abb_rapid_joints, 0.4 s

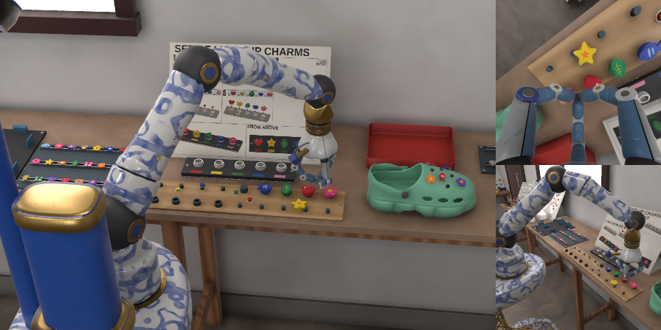R joints 29 43 -20 83 17 58 -81, 463 -356 51, 0 1 -100, 88 47 1, 10, tips 0 -15 132, 11 6 132, -11 6 132. Torso joints 451. Base. Camera -1129 -495 1236, 80 15 -58, 16 -99 -4
MoveAbsJ [28.5,43.1,-20.5,82.5,17.2,57.8,-81.3], vmax, fine, tool0;
g_MoveTo 10.1;
Set_thumb [0.0,-14.5,132.2];
Set_index [10.5,5.9,132.3];
Set_middle [-11.1,5.8,132.2];
Set_torso [450.6];
Set_base [0.0,0.0,0.0];

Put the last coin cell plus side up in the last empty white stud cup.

MoveAbsJ [20.3,45.3,-19.3,78.9,16.9,58.9,-71.2], vmax, fine, tool0;
g_MoveTo 0.0;
Set_thumb [0.0,-12.1,130.7];
Set_index [6.1,3.6,128.8];
Set_middle [-6.3,3.8,128.5];
Set_base [0.0,-0.1,0.0];
